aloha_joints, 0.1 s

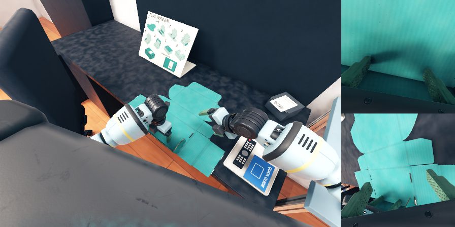R joints 73 27 -76 99 48 -55 93, 515 -5 865, 37 48 -79, -25 -77 -59, 100. L joints 40 22 -34 95 31 -101 16, 445 200 758, 1 -1 -100, -31 -95 1, 97. Torso joints 473. Base. Head 21 53. Camera 138 27 1384, 56 22 -80, 36 -93 0
[0.699, 0.382, -0.594, 1.659, 0.537, -1.757, 0.276, 0.88, 1.266, 0.480, -1.332, 1.723, 0.842, -0.953, 1.618, 0.90, 0.473, 0.000, 0.000, 0.000, 0.366, 0.924]

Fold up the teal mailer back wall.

[0.668, 0.416, -0.603, 1.708, 0.556, -1.756, 0.300, 0.88, 1.245, 0.482, -1.318, 1.664, 0.830, -0.860, 1.579, 0.95, 0.473, 0.000, 0.000, 0.000, 0.366, 0.924]
